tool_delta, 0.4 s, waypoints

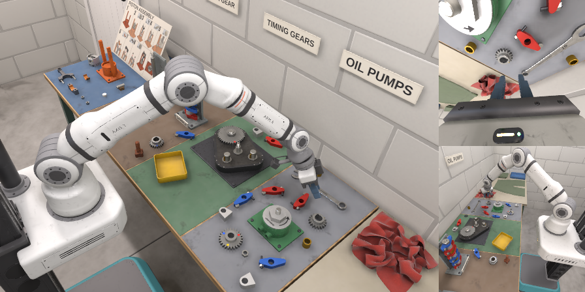R 321 888 754, 44 89 -12, 12 8 99, 28. Base. Camera 1009, 1 68 73, 100 -1 0

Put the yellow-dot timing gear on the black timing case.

R506472570505502530522 B500500500
